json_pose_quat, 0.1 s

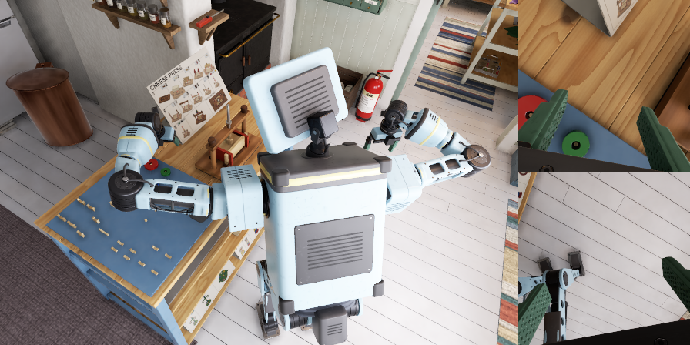R 326 -380 939, 1 -1 -100, 1 -100 1, 110. L 518 483 932, 39 -20 -90, -32 -95 7, 69. Base. Camera -501 345 1892, 63 -16 -76, -20 -98 4
{"right": {"position": [0.326, -0.380, 0.939], "rotation": [0.003, 1.000, 0.004, 0.004], "gripper": 0.110}, "left": {"position": [0.518, 0.483, 0.932], "rotation": [0.071, 0.963, -0.150, 0.214], "gripper": 0.069}, "base": [0.000, 0.000, 0.000]}

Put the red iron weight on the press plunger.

{"left": {"position": [0.518, 0.519, 0.908], "rotation": [0.039, 0.977, -0.081, 0.192], "gripper": 0.075}}
